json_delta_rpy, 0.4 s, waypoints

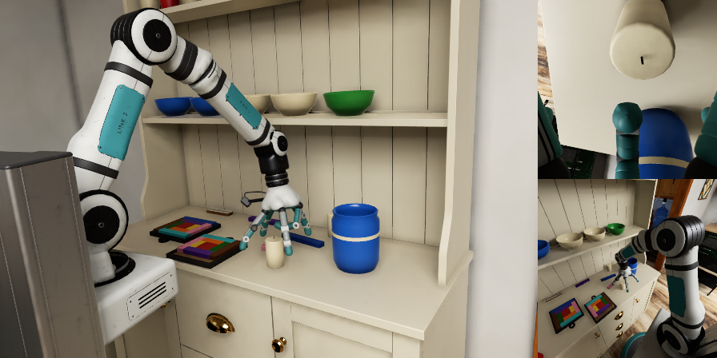R 495 -197 75, -7 -17 -98, 70 -71 8, 140, tips 0 -119 127, 112 -36 129, 55 76 145, 13 -17 93, -89 -29 145. Base. Camera -454 -653 489, 86 46 -23, 45 -89 -6

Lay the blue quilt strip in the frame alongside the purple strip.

{"arm": {"position": {"x": 49.1, "y": 13.8, "z": 0.0}, "rotation": {"roll": 1.9, "pitch": -2.1, "yaw": 34.1}, "grip": 0.89, "thumb": {"thumb_x": 0.0, "thumb_y": -0.2, "thumb_z": 0.8}, "index": {"index_x": 0.0, "index_y": -0.2, "index_z": 0.0}, "middle": {"middle_x": 0.3, "middle_y": 0.2, "middle_z": -0.2}, "ring": {"ring_x": 0.1, "ring_y": 0.0, "ring_z": -0.3}, "little": {"little_x": 0.6, "little_y": 0.1, "little_z": 0.2}}, "base": {"forward": -0.2, "left": -0.9, "turn_left": 0.0}}
